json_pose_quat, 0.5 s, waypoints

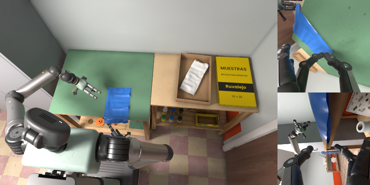R 285 -72 790, 74 68 0, 1 0 -100, 59, tips 0 -39 145, 23 103 129, 0 37 147, -23 102 129. L 529 71 912, -1 -60 -80, 66 59 -46, 0, tips 0 9 145, 23 -91 138, 0 -5 147, -23 -91 138. Base. Camera -48 -402 2150, 42 10 -90, 10 -99 -6
{"right": {"position": [0.285, -0.072, 0.790], "rotation": [0.649, -0.647, 0.282, -0.285], "gripper": 0.059, "thumb": [0.000, -0.039, 0.145], "index": [0.023, 0.103, 0.129], "middle": [0.000, 0.037, 0.147], "ring": [-0.023, 0.102, 0.129]}, "left": {"position": [0.529, 0.071, 0.912], "rotation": [0.109, 0.338, 0.886, -0.299], "gripper": 0.000, "thumb": [0.000, 0.009, 0.145], "index": [0.023, -0.091, 0.138], "middle": [0.000, -0.005, 0.147], "ring": [-0.023, -0.091, 0.138]}, "base": [0.000, 0.000, 0.000]}

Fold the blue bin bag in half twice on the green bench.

{"right": {"position": [0.278, -0.112, 0.789], "rotation": [0.650, -0.649, 0.277, -0.280], "gripper": 0.058, "index": [0.023, 0.102, 0.130], "middle": [0.000, 0.038, 0.146], "ring": [-0.023, 0.102, 0.130]}, "left": {"position": [0.510, 0.055, 0.895], "rotation": [0.021, 0.070, 0.926, -0.370], "thumb": [0.000, 0.006, 0.143], "middle": [0.000, -0.002, 0.145]}}
